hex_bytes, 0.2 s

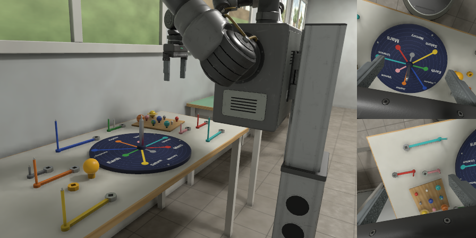R 192 72 1467, 0 100 0, -50 0 -87, 110. L -9 118 1071, 0 100 0, -50 0 -87, 110. Base. Camera 469, 1 26 97, 100 -3 0

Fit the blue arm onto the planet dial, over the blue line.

80C7FA8058008008000008057F37F98008008000008487FC697
